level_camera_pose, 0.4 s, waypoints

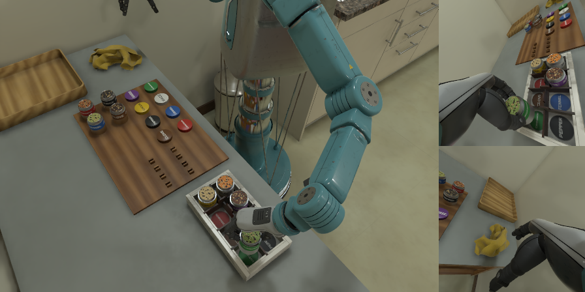R -297 631 1139, 0 100 0, -99 0 -12, 96, tips 15 -12 123, 21 106 124, 4 106 125. L 74 706 292, -1 100 0, 99 1 -16, 44, tips 15 -17 124, 21 -75 125, 4 -76 125. Base. Camera 841, 0 79 62, 100 0 0
R426658535500600500401500488096t500500500i500500500m500500500 L518676323499600500599501484044t500500500i500500500m500500500 B500500500

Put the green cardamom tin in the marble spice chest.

L520676322500600499599500484030t500481497i499512498m500507498 B499500500
